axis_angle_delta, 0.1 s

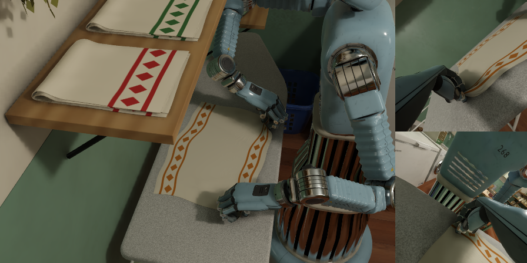R 255 62 895, 3 0 -100, -99 11 -3, 7, tips 16 78 126, 24 100 126, 6 104 127, -11 101 122, -28 104 106. L 290 437 895, 3 0 -100, -100 9 -3, 8, tips 16 -78 126, 24 -101 126, 6 -104 127, -11 -102 123, -28 -104 106. Camera 218 1100 1832, 19 -70 -69, -98 -22 -4

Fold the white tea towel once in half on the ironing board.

right position: 0.2 -0.1 -0.4; rotation: -0.64 0.74 -0.20 0.3; gripper: 0.0; thumb: 0.1 0.4 -0.3; index: 0.0 -0.4 0.0; middle: 0.0 -0.5 0.0; ring: 0.0 -0.4 0.0; little: 0.0 -0.4 0.0
left position: 0.4 -0.1 -0.4; rotation: -0.70 -0.58 -0.42 0.2; gripper: 0.0; thumb: 0.1 -0.5 -0.3; index: 0.0 0.4 -0.1; middle: 0.0 0.4 0.0; ring: 0.0 0.5 0.0; little: 0.0 0.4 0.0
